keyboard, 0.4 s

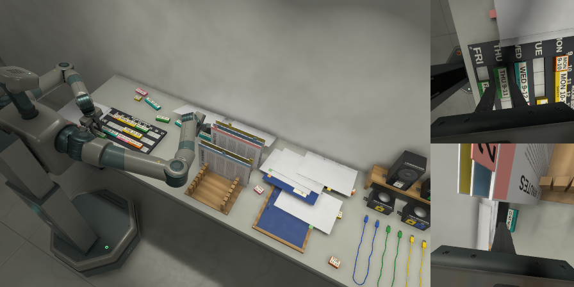R -43 1282 1162, 27 81 52, -37 59 -72, 0. L -679 1332 1160, 0 100 0, 48 0 88, 35. Base. Camera 1387, 1 77 63, 100 -2 0

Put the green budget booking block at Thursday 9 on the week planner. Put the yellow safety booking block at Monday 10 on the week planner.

R> f24 s1 L> x35
